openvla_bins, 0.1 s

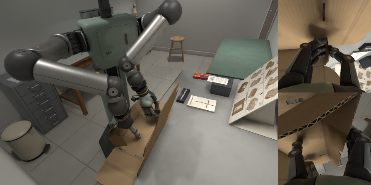R -65 182 746, 6 58 81, -85 -40 35, 126, tips 0 -74 146, 23 74 146, 0 74 147, -23 74 147. L 90 114 794, 46 76 47, 48 -65 58, 0, tips 0 14 143, 23 -2 145, 0 -1 145, -23 0 146. Base. Camera 1388, -9 -81 -58

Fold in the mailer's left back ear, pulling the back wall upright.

128 128 128 128 128 128 255 128 128 128 128 128 128 128 128 128 128 128 128 128 128 128 128 128 128 0 128 128 128 128 127 129 128 128 128 128 128 128 128 128 128
